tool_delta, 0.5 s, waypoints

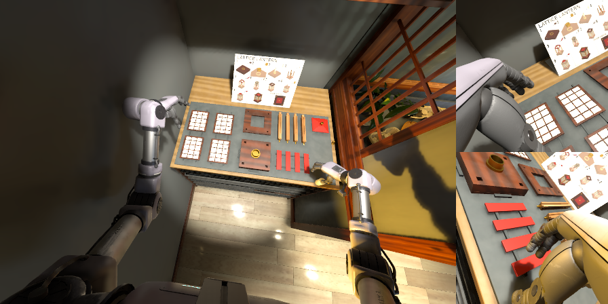R 487 834 191, -4 100 -1, -50 -1 86, 56, tips 15 11 124, 24 82 125, 5 82 125, -11 40 66, -27 38 60. L -208 614 422, 28 96 1, -21 7 -98, 96, tips 15 12 123, 26 -105 124, 5 -106 125, -16 -106 122, -40 -102 103. Base. Camera 949, 0 93 36, 100 0 0

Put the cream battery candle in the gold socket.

R471460525501496516501t501499500i500500500m500500500r500500500l500500499 L500500500500500500500 B500500500
